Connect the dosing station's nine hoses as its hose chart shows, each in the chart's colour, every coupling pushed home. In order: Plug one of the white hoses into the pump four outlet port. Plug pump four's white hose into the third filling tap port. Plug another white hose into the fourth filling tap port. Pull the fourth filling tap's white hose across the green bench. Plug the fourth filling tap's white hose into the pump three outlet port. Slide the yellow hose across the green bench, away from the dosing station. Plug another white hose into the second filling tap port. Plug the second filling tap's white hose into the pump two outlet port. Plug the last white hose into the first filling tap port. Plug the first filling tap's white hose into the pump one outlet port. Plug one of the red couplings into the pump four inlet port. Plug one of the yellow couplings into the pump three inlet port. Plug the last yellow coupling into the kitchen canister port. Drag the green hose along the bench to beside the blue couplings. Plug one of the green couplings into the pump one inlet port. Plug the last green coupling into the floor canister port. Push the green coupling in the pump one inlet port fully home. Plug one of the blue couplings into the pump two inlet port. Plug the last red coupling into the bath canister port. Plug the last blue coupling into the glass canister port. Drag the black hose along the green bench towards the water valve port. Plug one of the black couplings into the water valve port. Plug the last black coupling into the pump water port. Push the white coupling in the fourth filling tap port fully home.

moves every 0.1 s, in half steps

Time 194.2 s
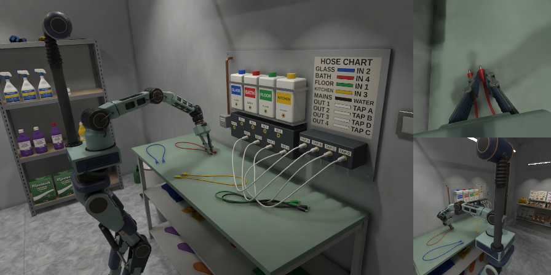C518 R499667685531587461423499437016e422567657

hold
R500514500500500500492
R500514500500500500492
R500514500500500502492
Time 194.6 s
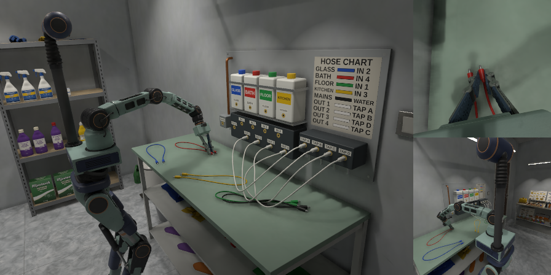C518 R499667685532586461423500437015e422567657

hold
hold
hold
R498484496
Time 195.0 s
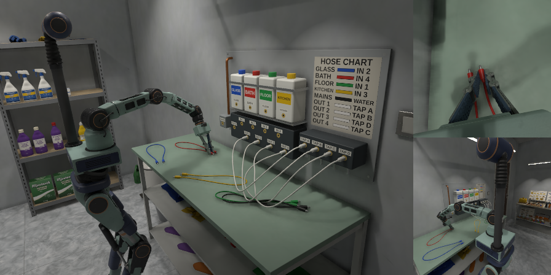C518 R499667685532586461423500437015e422568657

R496454492500498500500
R491424476500492500500
R480416459500486500500
R473418445500482500500e474370455
